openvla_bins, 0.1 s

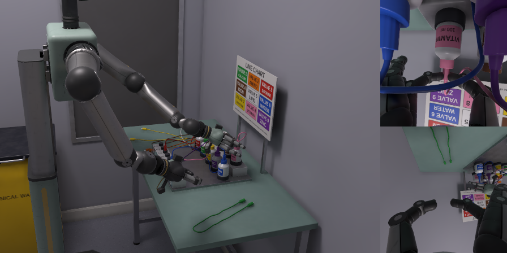R 21 184 1544, 73 27 62, -54 -33 78, 24, tips 0 -22 129, 23 99 132, 0 20 131, -23 102 129. L 220 79 1975, 91 33 25, -11 -39 92, 6, tips 0 17 132, 23 -78 145, 0 -7 133, -23 -87 141. Base. Camera 993, 3 -92 -39

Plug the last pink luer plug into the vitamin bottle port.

128 128 128 128 128 128 48 128 128 128 128 128 128 128 128 128 128 128 128 128 128 128 128 128 128 20 128 134 130 128 124 125 128 118 132 128 126 126 128 128 128
